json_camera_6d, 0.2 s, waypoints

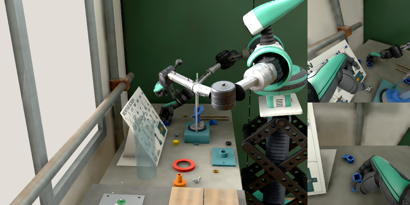R 64 112 2083, -23 97 -11, -83 -14 54, 14, tips 15 27 124, 15 67 125, 7 44 68, -10 40 61, -21 39 54. L 81 -37 1808, 42 66 62, 69 22 -69, 26, tips 15 -18 125, 15 -75 126, 6 -43 74, -10 -40 66, -21 -39 60. Base. Camera 795, -5 -95 -32
{"right": {"position": [0.064, 0.112, 2.083], "rotation": [-0.506, -0.221, -0.834, -0.830, -0.139, 0.540], "gripper": 0.014, "thumb": [0.015, 0.027, 0.124], "index": [0.015, 0.067, 0.125], "middle": [0.007, 0.044, 0.068], "ring": [-0.010, 0.040, 0.061], "little": [-0.021, 0.039, 0.054]}, "left": {"position": [0.081, -0.037, 1.808], "rotation": [0.591, -0.719, 0.366, 0.690, 0.216, -0.691], "gripper": 0.026, "thumb": [0.015, -0.018, 0.125], "index": [0.015, -0.075, 0.126], "middle": [0.006, -0.043, 0.074], "ring": [-0.010, -0.040, 0.066], "little": [-0.021, -0.039, 0.060]}, "base": [0.000, 0.000, 0.000]}

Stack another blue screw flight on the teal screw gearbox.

{"right": {"position": [0.064, 0.105, 2.080], "rotation": [-0.502, -0.220, -0.836, -0.833, -0.137, 0.536], "gripper": 0.000, "thumb": [0.015, 0.035, 0.122], "index": [0.016, 0.059, 0.124], "middle": [0.007, 0.044, 0.066], "ring": [-0.010, 0.041, 0.059], "little": [-0.020, 0.039, 0.054]}, "left": {"position": [0.081, -0.037, 1.808], "rotation": [0.591, -0.719, 0.366, 0.690, 0.216, -0.691], "gripper": 0.026, "thumb": [0.015, -0.018, 0.125], "index": [0.015, -0.076, 0.126], "middle": [0.006, -0.043, 0.075], "ring": [-0.010, -0.040, 0.066], "little": [-0.021, -0.039, 0.059]}, "base": [0.000, 0.000, 0.000]}
